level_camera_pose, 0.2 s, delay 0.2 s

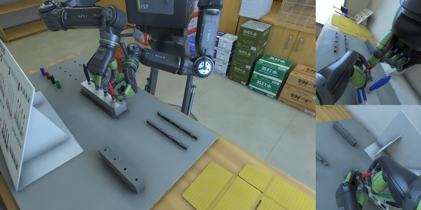R -179 421 576, 4 100 2, -53 4 -85, 1, tips 15 35 106, 19 56 108, 7 46 62, -10 44 56, -22 42 51. L -180 461 573, -68 39 -62, -68 -1 74, 0, tips 17 -37 105, 19 -57 109, 6 -45 63, -10 -43 56, -22 -41 51. Base. Camera 1361, -2 66 75, 100 3 0
R455605394504600502447504415001t500500500i500500500m500500500r500500500l500500500 L455615393432539438432499574000t500500500i500500500m500500500r500500500l500500500 B500500500

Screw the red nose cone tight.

R455606394504600503433505426000t508526481i507475477l501500500 L456616393432539437432500573000t505477486i507527472l501500501
